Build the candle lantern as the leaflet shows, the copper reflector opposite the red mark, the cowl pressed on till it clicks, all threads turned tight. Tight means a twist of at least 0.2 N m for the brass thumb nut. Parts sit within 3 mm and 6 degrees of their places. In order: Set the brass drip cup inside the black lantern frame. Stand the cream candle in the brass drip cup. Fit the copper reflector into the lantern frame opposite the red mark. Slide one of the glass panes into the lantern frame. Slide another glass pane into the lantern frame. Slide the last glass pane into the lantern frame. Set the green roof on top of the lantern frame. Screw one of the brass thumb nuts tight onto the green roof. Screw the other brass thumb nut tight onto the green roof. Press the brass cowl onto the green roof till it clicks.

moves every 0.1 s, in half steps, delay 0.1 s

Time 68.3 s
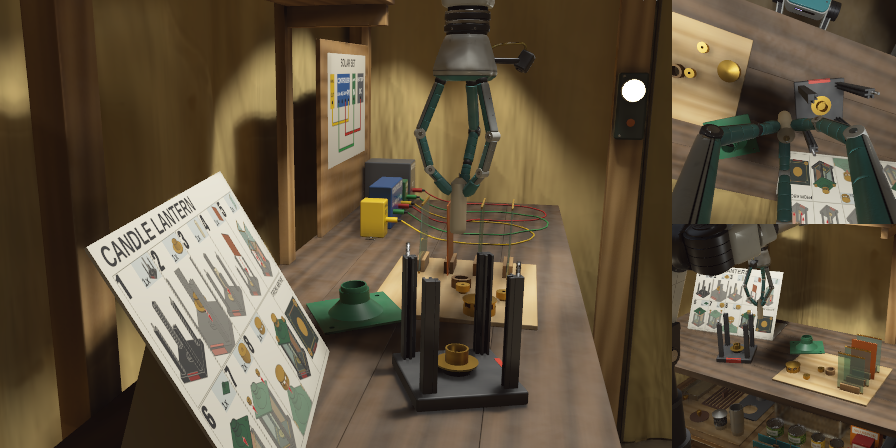C513 R545542486498600497454497411016t500488698i513508699m487509699e603440554

R491494425499492502500
R489496413499492502500
R489496411499492502500
R491498421500494500500
R495504446500496500500
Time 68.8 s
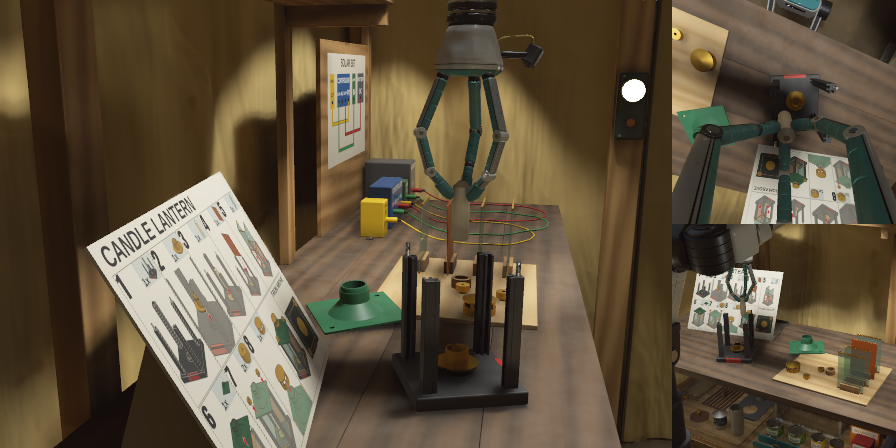C513 R542540469498600497459496409016t500488698i513508699m487509699e596441541

R498518468
R501546485499498502500e491522487
R501574494
R502594496t500513496i478489491m522490492
R502602496
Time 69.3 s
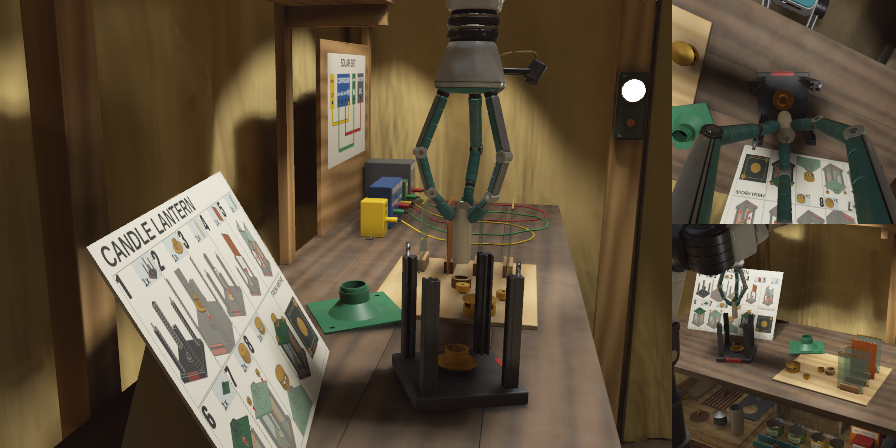C513 R541547461498600497461496408016t500488698i513508699m487509699e593445535

R501604498
R501596498e494558488
R503576499e493546486
R504552497
R503528499
